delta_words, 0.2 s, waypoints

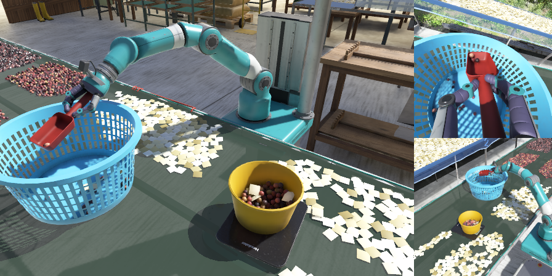R -361 379 709, -55 49 -67, -83 -26 49, 10, tips 0 -12 121, 10 9 122, -10 16 122. Camera 608, -1 55 83, 100 2 0

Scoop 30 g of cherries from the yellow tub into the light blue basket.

R left 1 down 3 tipaway 23 ccw 19 tipleft 27 close 10t500520490i500493497m500474486
